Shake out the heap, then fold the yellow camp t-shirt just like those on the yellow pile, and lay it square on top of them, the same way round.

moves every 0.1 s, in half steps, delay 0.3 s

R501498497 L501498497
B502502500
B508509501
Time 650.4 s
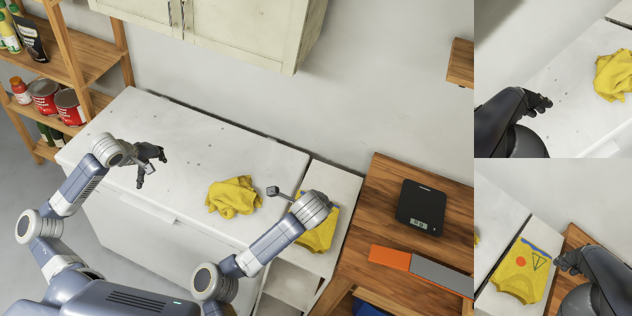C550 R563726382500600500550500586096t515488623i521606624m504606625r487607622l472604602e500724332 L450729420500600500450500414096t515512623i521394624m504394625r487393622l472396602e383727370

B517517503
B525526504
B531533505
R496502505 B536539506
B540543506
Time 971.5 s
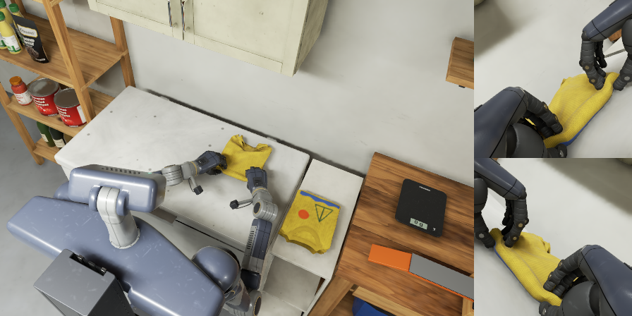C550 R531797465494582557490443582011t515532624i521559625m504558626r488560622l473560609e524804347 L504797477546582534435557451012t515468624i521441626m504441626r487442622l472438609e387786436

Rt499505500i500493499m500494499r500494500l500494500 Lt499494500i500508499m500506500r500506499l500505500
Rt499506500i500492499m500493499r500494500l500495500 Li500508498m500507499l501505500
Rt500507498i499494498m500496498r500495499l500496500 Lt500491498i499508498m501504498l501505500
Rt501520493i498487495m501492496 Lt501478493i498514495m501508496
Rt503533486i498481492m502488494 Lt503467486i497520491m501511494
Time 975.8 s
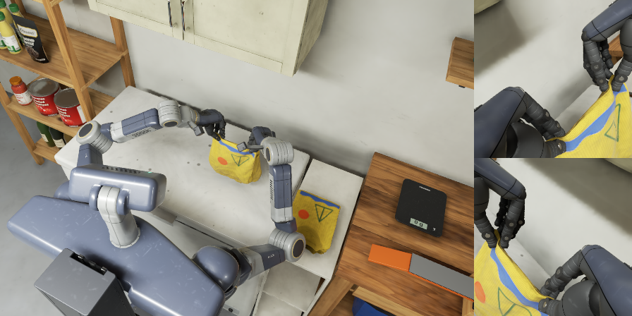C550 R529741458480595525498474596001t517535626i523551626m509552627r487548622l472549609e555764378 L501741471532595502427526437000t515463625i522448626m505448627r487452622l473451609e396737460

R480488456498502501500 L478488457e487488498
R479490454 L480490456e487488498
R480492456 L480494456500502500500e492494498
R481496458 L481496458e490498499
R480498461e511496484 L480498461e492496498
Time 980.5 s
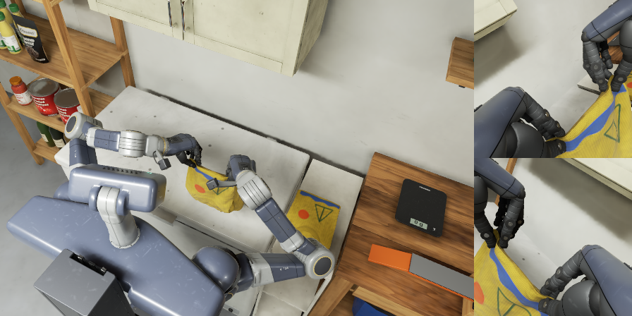C550 R510731420482594529499471596001t517535626i523551626m509552627r487548622l472549609e570747360 L483731432534594505427530439000t515463625i522448626m505448627r487452622l473451609e390725458

B500476500
R509500492500500500500 B500466500
B500456500
B500449500
B500444500
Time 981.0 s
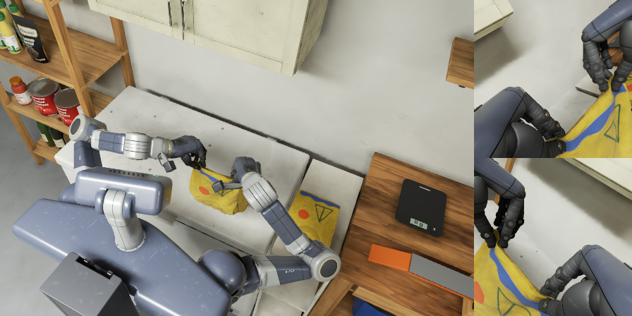C550 R516731417483594529499471596001t517535626i523551626m509552627r487548622l472549609e575747357 L488731429535594504427530439000t515463625i522448626m505448627r487452622l473451609e395725456

B500439500
B500436500
B500436500
B500437500
B500438500
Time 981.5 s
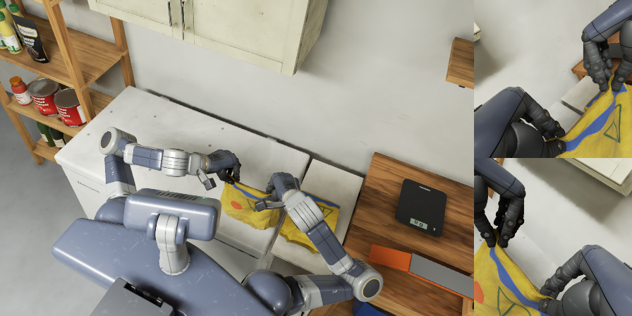C550 R544731403483594528499471596001t517535626i523551626m509552627r487548622l472549609e601747344 L516731415534594504427530439000t515463625i522448626m505448627r487452622l473451609e421725443

B500442500
B500448500
B500456500
B500464500
B500474500
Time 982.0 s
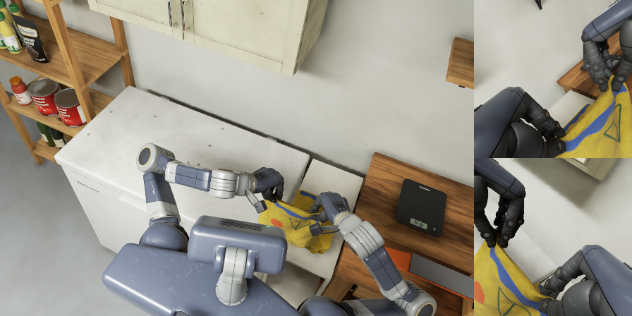C550 R575731387482594529499471596001t517535626i523551626m509552627r487548622l472549609e632747329 L547731400534594505427530439000t515463625i522448626m505448627r487452622l473451609e452725427

B500484500
B500493500
hold
hold
hold
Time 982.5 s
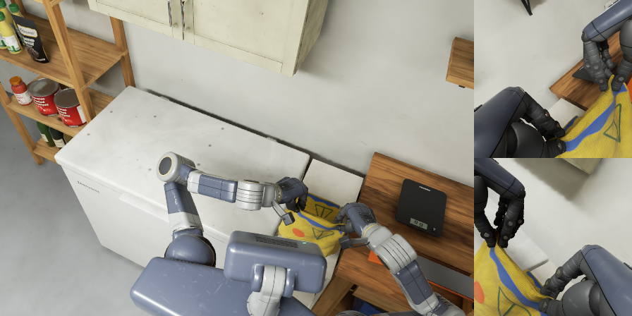C550 R589731380482594529499471596001t517535626i523551626m509552627r487548622l472549609e648747321 L561731393534594505427530439000t515463625i522448626m505448627r487452622l473451609e467725419

hold
hold
hold
R497498499
hold
